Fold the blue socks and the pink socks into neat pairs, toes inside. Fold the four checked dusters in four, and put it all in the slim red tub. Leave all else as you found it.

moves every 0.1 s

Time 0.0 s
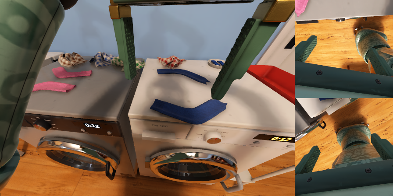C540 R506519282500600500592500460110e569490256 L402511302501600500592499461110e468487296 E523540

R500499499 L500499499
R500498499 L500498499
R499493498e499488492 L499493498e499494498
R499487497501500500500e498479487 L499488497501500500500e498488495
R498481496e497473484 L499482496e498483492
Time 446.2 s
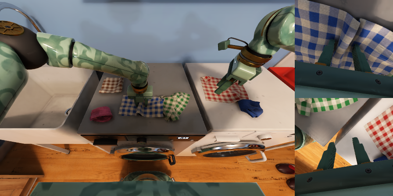C551 R571574321491599505555500583037e627531268 L490610327500600501600500497038e428525307 E500552

L500505499499500500490
L500505499500500500490
hold
L499505499
L499505499499501499490
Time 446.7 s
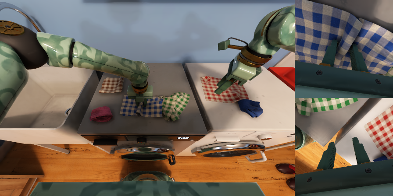C551 R571574321491599505555500583037e627531268 L490610327500600501600500497019e428525307 E500552

L499506499
L499506499499500500500
hold
R500500501 L499506499499500500490
hold
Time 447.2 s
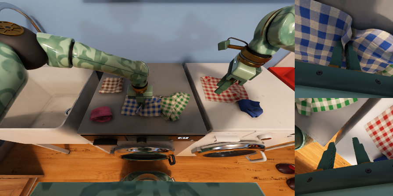C551 R571574321491599505555500583037e627531268 L490610327500600500600500497010e428525307 E500552

hold
hold
L499507499500500501495
L499507499500500501495
hold
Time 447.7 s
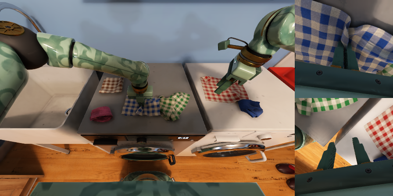C551 R571574321491599505555500583037e627531268 L490610327500600501600500497004e428525307 E500552

hold
hold
L499507499499500500490
hold
hold
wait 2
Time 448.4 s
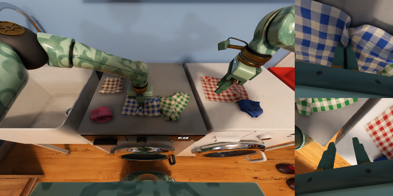C551 R571574321491599505555500583037e627531268 L490610327500600501600500497004e428525307 E500552

L499500499e502497500
L500493499
L502487499
L502482499
L502483499
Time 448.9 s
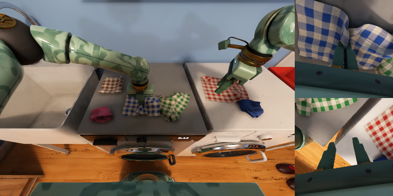C551 R571573321491599505555500583037e627531268 L490605326500600500600500497004e428521306 E500552

L502484500
L501490500
hold
hold
hold
L503495499
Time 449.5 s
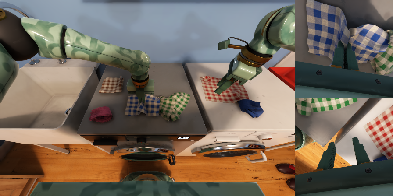C552 R571574321491599505555500583037e627531268 L491601326500600500600500497004e428518305 E500552

L505489499
L508483500
L510480500
L511478500500501500500
L511478500
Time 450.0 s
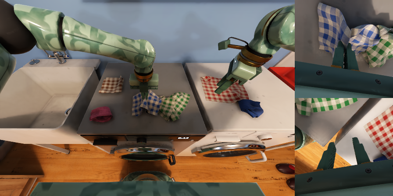C552 R571574321491599505555500583037e627531268 L495594326500600500600500497004e431514304 E500552

L511479500
L512479500
L511481501
L509484501
L507489501
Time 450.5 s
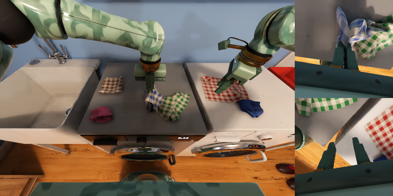C552 R571574321491599505555500583037e627531268 L500583327500600500600500496004e436509303 E500552

L504493500
L502496500
hold
hold
hold
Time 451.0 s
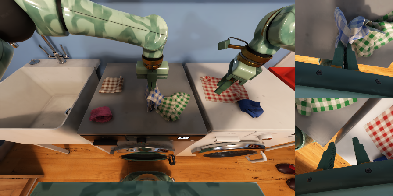C552 R571574321491599505555500583037e627531268 L502580327500600500600500496004e437508303 E500552

hold
hold
hold
hold
hold
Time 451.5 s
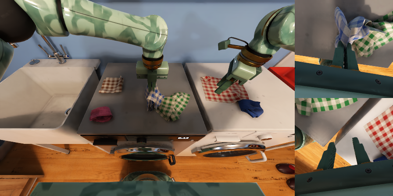C552 R571574321491599505555500583037e627531268 L502581327500600500600500496004e437508303 E500552

hold
hold
hold
hold
L495501500500500498500
L488504500500499496500
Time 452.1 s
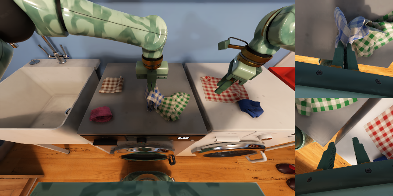C552 R571574321491599505555500583037e627531268 L502581327500600500600500496004e436508303 E500552

L481506501500499495500
L478508501500499493500
L476508501500499493500
L476509500500498493500
L478510501500499491500
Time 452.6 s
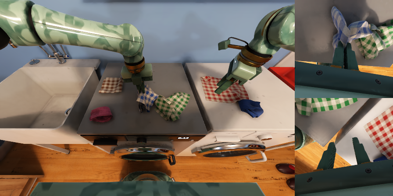C552 R571574321491599505555500583037e627531268 L491585328513599500599487499004e419513302 E500552

L479513501500500489500
L479513501500500489500
L480514501500499488500
L480515501500499488500
L480515502500500488500
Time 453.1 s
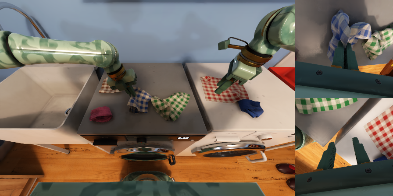C552 R571574321491599505555500583037e627531268 L480593328533594500594467499003e399525296 E500552

L481515502500500489500
L482517501500500489500
L484518500500500490500
L483518501500499490500
L485515501500499491500
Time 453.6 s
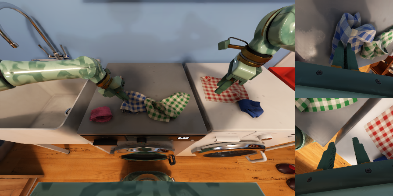C552 R571574321491599505555500583037e627531268 L471601329549587500587451499003e386538288 E500552

L487513500500500493500
L491510500500500495500
L494507501500500497500
L497503500500500498500
hold
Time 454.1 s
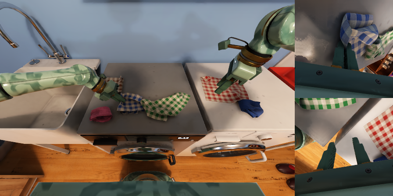C552 R571574321491599505555500583037e627531268 L466607329558581499581442499003e382543284 E500552

hold
hold
hold
hold
L501499500
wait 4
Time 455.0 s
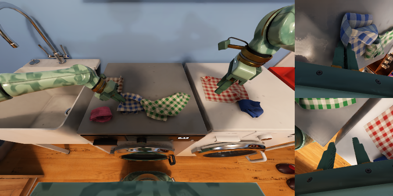C552 R571574321491599505555500583037e627531268 L466607329558581499581442500003e382543284 E500552

R498502502500496499500
R497505504500491499500
R495509506500487500500
R493511508501484500500
R493512509501482499500
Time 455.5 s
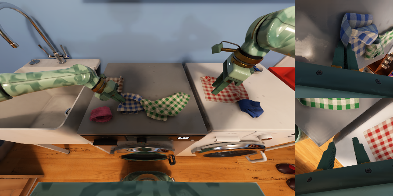C552 R570577323491600504543500591037e625533271 L466607329558581499581442500003e382543284 E500552

R493511509500481499500
R493511509500482499500
R493511509501482500500
R493512508501482500500
R493511509501482499500
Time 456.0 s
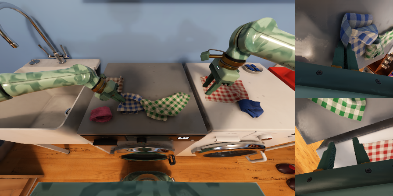C552 R566583328491600501510499600037e621537277 L466607329558581499581442499003e382543284 E500552

R493511509501482499500
R493512509500482499500
R493512509500482499500
R493511509501482500500
R493511508501482500500
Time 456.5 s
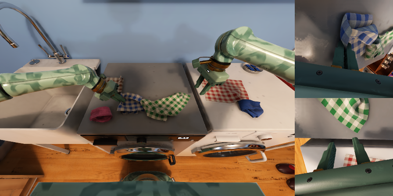C552 R562590333493600498473499596037e616542282 L466607329558581499581442500003e382543284 E500552

R493511508501482499497
R493512509501482499500
R493511509501482500500
R493511508500483500500
R493511509501482499500
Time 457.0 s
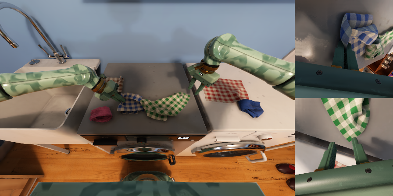C552 R558596338494600497443499582034e611547287 L466607329558581499581442500003e382543284 E500552

R493512509501482499500
R493511509501483499500
R494510507501485499500
R494508506500487500500
R496506505500490500500
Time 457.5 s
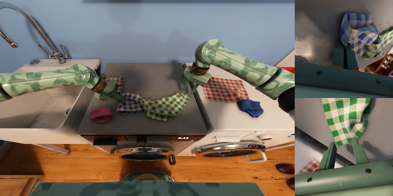C552 R555602342497600496421500561034e605552291 L466607329558581499581442500003e382543284 E500552

R497504503501493500500
hold
hold
hold
R501505500
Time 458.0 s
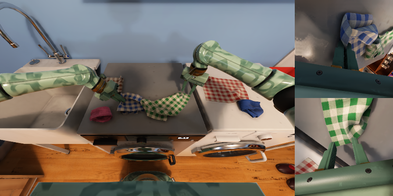C552 R554604343497600496417500556034e604553292 L466607329558581499581442500003e382543284 E500552

R502511499
R502515498
R501515499
R501511499
R500506499
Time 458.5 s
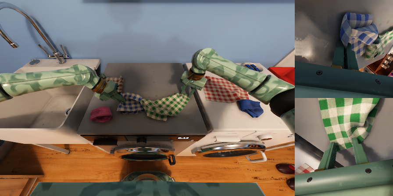C552 R555610343497600496417500556034e604557290 L466607329558581499581442500003e382543284 E500552

R500504500
R500503500
R500502499
R500501499
hold
hold
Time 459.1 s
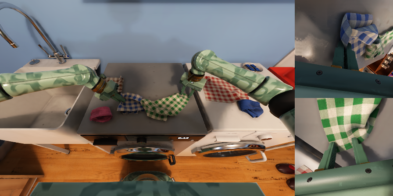C551 R555612343497600496417500556034e604558290 L466607329558581500581442500003e382543284 E500552

R500501500500500500490
hold
R500502499
hold
R500502499499500500490
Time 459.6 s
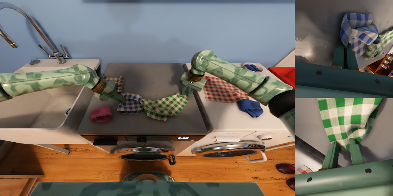C551 R555612343497600496417500556014e604558290 L466607329558581500581442499003e382543284 E500552

R500502499499500500490
hold
hold
R500502500500500500494
hold
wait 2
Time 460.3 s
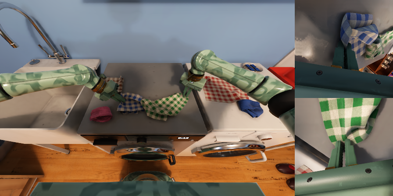C551 R555612343498600496417500556007e603558291 L466607330558581500581442499003e382543284 E500552

R500502499500500500495
hold
hold
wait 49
R500496499
R500490499500500500519
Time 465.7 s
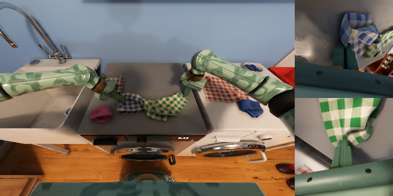C551 R555612343498600496417500556000e604558291 L466607329558581499581442499003e382543284 E500552

R498490500500503500500
R497494500500506501520
R496497501500507501500
R496497501500507500500
hold
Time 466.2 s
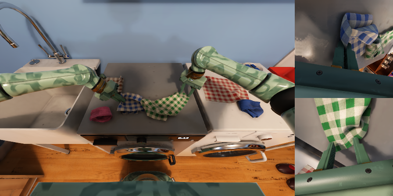C552 R553608343497600496422500563038e603556291 L466607329558581499581442500003e382543284 E500552

hold
hold
R501503500500494500500
R501506500500489500500
R501507500500490500500
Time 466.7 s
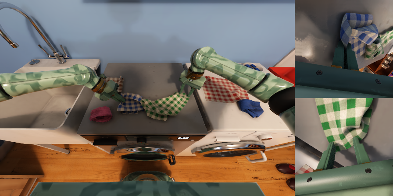C552 R553609343497600496419500558038e603556291 L466607329558581499581442500003e382543284 E500552

R501506501500493500500
R501505500
R500504499
R500504499
R500504500
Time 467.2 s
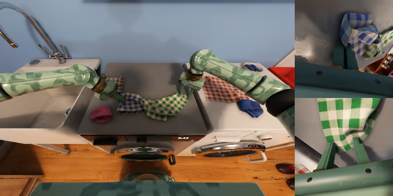C551 R553612344497600496415500553038e602558291 L466607329558581500581442499003e382543284 E500552

hold
hold
R500504499500500500492
hold
hold
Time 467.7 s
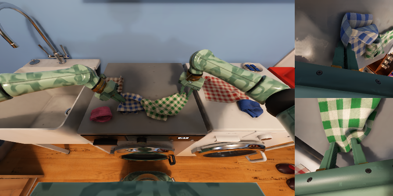C551 R553612344498600496415501553030e602558292 L466607330558581500581442499003e382543284 E500552

hold
R500504500500500501494
hold
R501505499500500500493
hold
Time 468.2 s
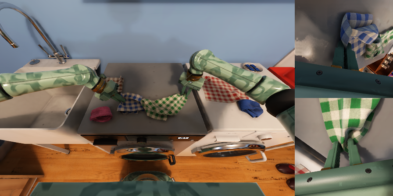C551 R553612344498600496415500553017e602558292 L466607330558581500581442499003e382543284 E500552

hold
R500505499499500501500
hold
hold
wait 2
R500505499500500500494
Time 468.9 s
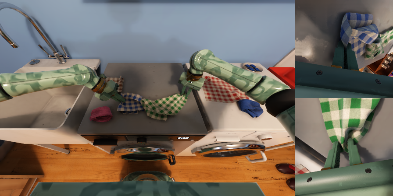C551 R553612344498600496415500553017e602558292 L466607330558581500581442499003e382543284 E500552

R500504499500500500491
hold
R500503499499500501495
hold
R501503499
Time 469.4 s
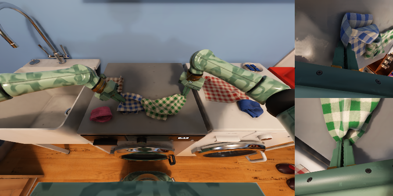C551 R553612344497600496415500552003e602558291 L466607329558581499581442499003e382543284 E500552

hold
hold
R499496499500503499500 L503493500500500503500e503490504
R498489499500506499500 L506484501500500506500e508482509
R496479499500508500500 L508476502500500509500
R495473498500511501500 L510471502500501511500
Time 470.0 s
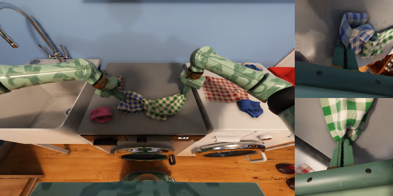C552 R553609344498600496418500557002e602555292 L468603330553585500585447500003e384537287 E500552

R494470498499512500500 L511469502500501512500
R494470499499512500500 L511469502500500513500
R494471499499511500500 L510469503500500512500
R495471499500511500500 L509468504500500511500
R496469501499510501500 L507468506500500508500
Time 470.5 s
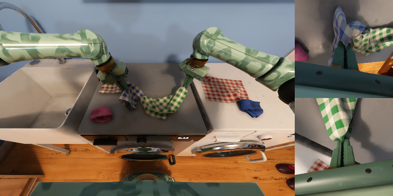C552 R549592344496600497433500575002e602545294 L473584332532595500595468499003e396521294 E500552

R497467502498509503500 L504468508500500505500
R497466503498509503500 L502467509500501504500
R498468503498509503500 L502467508500500504500
R498468503498509503500 L502467509500500504500
R498467503498509503500 L502467509500500503500
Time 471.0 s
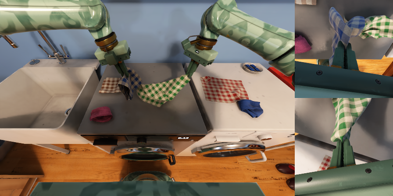C552 R548575345490599494447500585002e601534296 L475567337524597500597476499003e403511295 E500552

R498467503499508503500 L502468509500500503500
R498467503499508503500 L502468509500500503500e518479499
R498467503498509503500 L503467509500500504500
R498468503498509503500 L502467509501500504500
R498471503499508502500 L502471508501500503500
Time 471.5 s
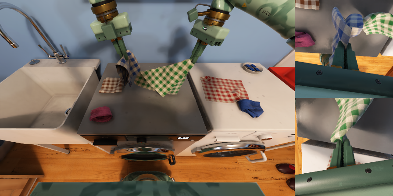C552 R547557347484598494462500592002e598523296 L476549342518598500598482499003e412500294 E500552

R499476502499506502500 L501476506500500502500
R499482501499504502500 L501483504500500502500
R499488501499503501500 L501488503
R499494500 L501494501e504502503
R500498499500501500500 Le501502502
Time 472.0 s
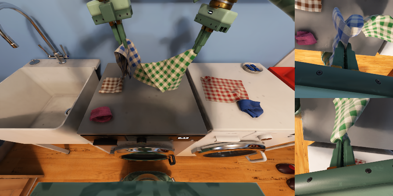C552 R546549348481598493468500595002e596517296 L476541344515599500599485499003e417497294 E500552

hold
hold
hold
hold
L499500500
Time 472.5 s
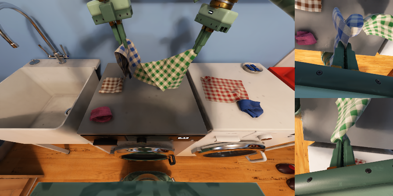C552 R547549348481598494469500595002e597517295 L476541344515599500599485499003e417498294 E500552

hold
L499500499
hold
hold
hold
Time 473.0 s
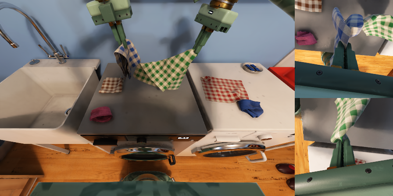C552 R547549348481598494469500595002e597517295 L476541344515599500599485499003e417498294 E500552

hold
hold
hold
hold
hold
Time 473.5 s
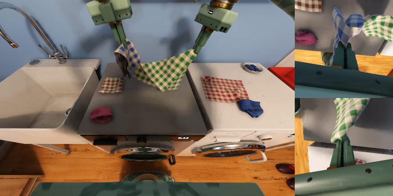C552 R547549348481598494469500595002e597517295 L476541344515599500599485499003e417498294 E500552

hold
hold
hold
hold
hold
